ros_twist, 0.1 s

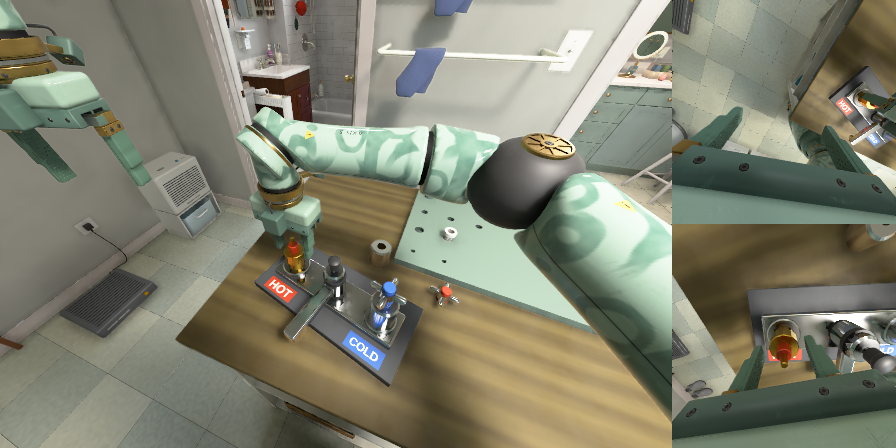R 467 115 102, 0 -1 -100, -34 -94 1, 56. L 436 369 272, 0 0 -100, 0 -100 0, 110. Base. Camera 181 7 441, 73 6 -69, 8 -100 0

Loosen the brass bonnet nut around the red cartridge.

right_twist: {linear: {x: -0.003, y: 0.001, z: -0.028}, angular: {x: 0.00, y: 0.00, z: 0.00}}
right_gripper: {position: 0.056}
left_twist: {linear: {x: 0.000, y: 0.000, z: 0.000}, angular: {x: 0.00, y: 0.00, z: 0.00}}
left_gripper: {position: 0.110}
cmd_vel: {linear: {x: 0.000, y: 0.000}, angular: {z: 0.00}}
